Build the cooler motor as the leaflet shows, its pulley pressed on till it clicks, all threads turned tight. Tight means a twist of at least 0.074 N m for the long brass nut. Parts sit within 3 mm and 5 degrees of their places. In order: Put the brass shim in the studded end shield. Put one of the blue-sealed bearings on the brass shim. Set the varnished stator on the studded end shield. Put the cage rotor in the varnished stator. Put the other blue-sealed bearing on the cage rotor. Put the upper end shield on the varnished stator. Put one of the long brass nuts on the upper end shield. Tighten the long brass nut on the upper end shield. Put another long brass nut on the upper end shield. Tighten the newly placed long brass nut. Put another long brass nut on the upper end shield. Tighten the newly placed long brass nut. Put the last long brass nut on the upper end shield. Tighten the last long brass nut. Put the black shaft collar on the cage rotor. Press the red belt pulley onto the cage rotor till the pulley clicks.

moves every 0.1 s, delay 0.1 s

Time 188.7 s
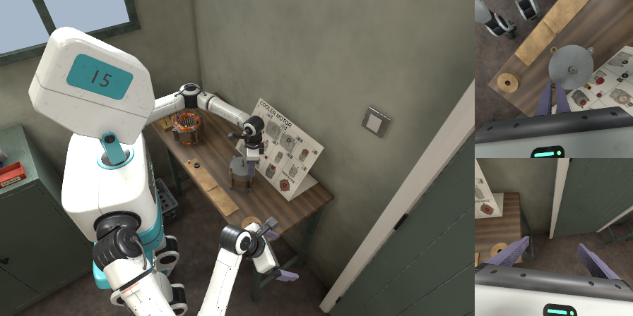C547 R536716347558579519532500405128e470701276 L513740452499600500501500600010e452670494

hold
L500496500500499500500
L500490500500498500500e500490501
L497480502500492499500e496487505
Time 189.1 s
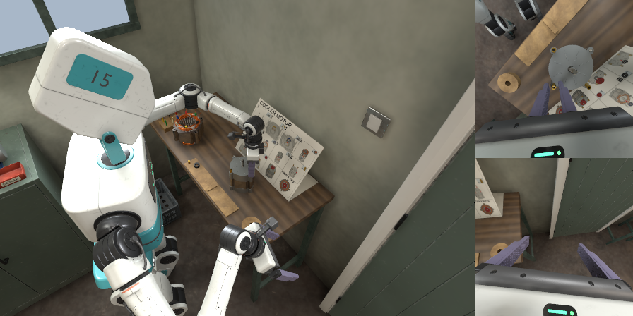C547 R536716347558579519532500405128e470701276 L513739452499600500501500600024e452670494

L492469504500481500500
L483468509500471500500
L471477517500465500500
L461492522500460500500
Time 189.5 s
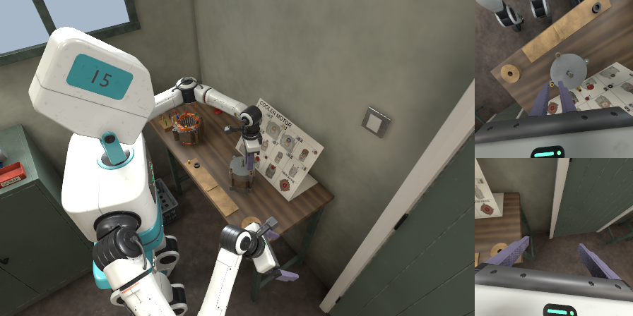C547 R536716347558579519532500405128e470701276 L510728454500600500475500597024e449663498

L457504525500456501500
L457514524500455501500
L459519523500454501500
L460521523499454501500e459505522
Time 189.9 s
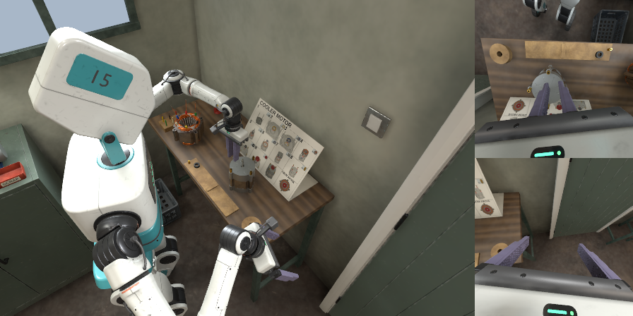C547 R536716347558579519532500405128e470701276 L492728464501600500422500563024e433664511

L461522522499454501500
L462521522500454500500
L462521522500454501500
L461522522500454501500
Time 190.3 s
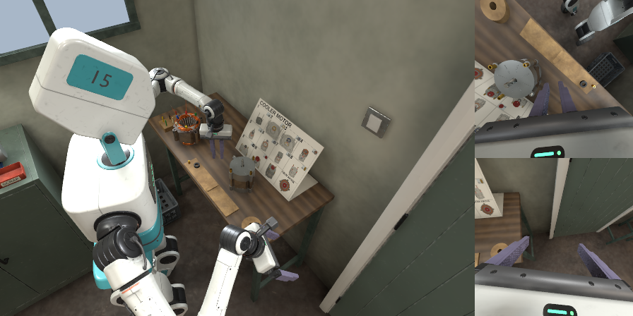C547 R536716347558579519532500405128e470701276 L475738474501600500400501499024e415667520

L460523522500454501500
L460522522500454500500
L459522523500454500500
L459523523500457501500
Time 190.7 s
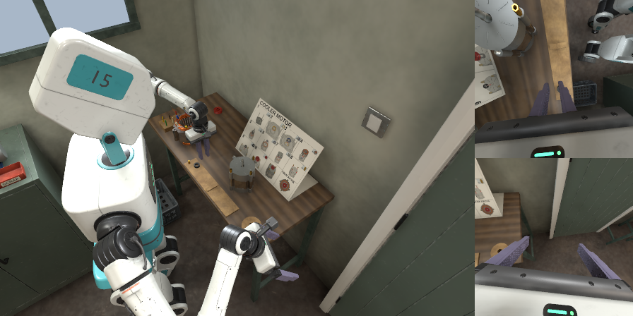C547 R536716347558579519532500405128e470701276 L458747483501600500424500435024e394670523

L460523522500460501500
L467523518500466500500
L478524513500475500500
L488521507500485500500
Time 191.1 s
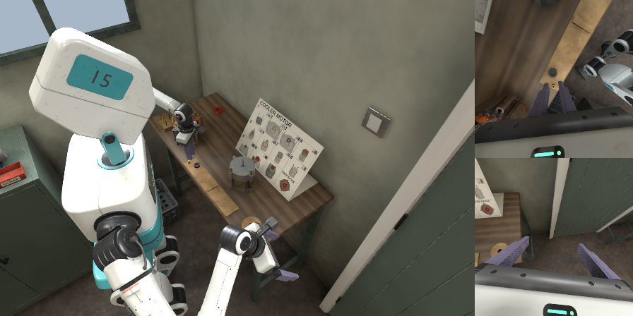C547 R536716347558579519532500405128e470701276 L441757493500600500474500403024e374669521

L496515503
L499509501
hold
hold
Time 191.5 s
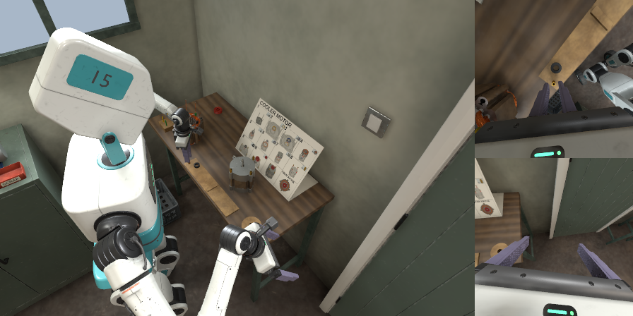C547 R536716347558579519532500405128e470701276 L438764495500600500488500401024e373669521

hold
hold
hold
L501506500500497500500
L501512500500495500500
